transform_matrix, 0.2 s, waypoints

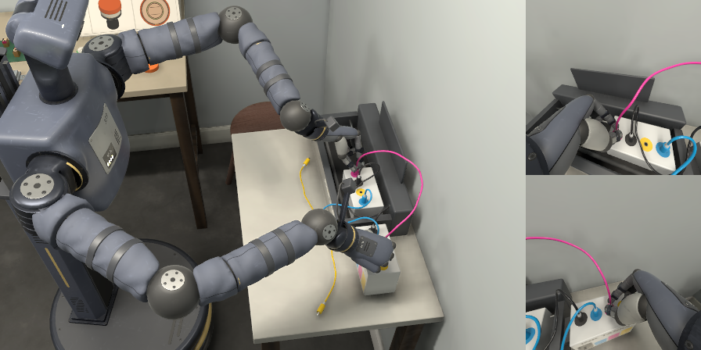R 752 -132 125, 21 49 -84, 92 -39 0, 0, tips 16 38 125, 17 55 126, 7 44 68, -10 41 60, -21 41 54. L 699 114 125, 39 -36 -85, -68 -73 0, 0, tips 16 -37 124, 16 -54 126, 6 -44 67, -10 -42 60, -21 -41 54. Base. Camera 595 -853 1190, -9 65 -76, 99 10 -3
right matrix: 0.326 0.922 0.209 0.752 0.779 -0.387 0.493 -0.132 0.536 0.001 -0.844 0.125; gripper: 0.000; thumb: 0.016 0.038 0.125; index: 0.017 0.055 0.126; middle: 0.007 0.044 0.068; ring: -0.010 0.041 0.060; little: -0.021 0.041 0.054
left matrix: 0.621 -0.679 0.392 0.699 -0.574 -0.734 -0.363 0.114 0.534 0.000 -0.845 0.125; gripper: 0.000; thumb: 0.016 -0.037 0.124; index: 0.016 -0.054 0.126; middle: 0.006 -0.044 0.067; ring: -0.010 -0.042 0.060; little: -0.021 -0.041 0.054
base: 0.000 0.000 0.000

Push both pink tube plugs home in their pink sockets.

right matrix: 0.328 0.922 0.205 0.752 0.780 -0.387 0.492 -0.132 0.533 -0.001 -0.846 0.129; thumb: 0.016 0.045 0.122; index: 0.018 0.046 0.123; little: -0.022 0.041 0.054
left matrix: 0.624 -0.678 0.389 0.700 -0.574 -0.735 -0.361 0.114 0.531 0.002 -0.847 0.129; thumb: 0.015 -0.044 0.122; index: 0.018 -0.046 0.123; ring: -0.010 -0.042 0.059
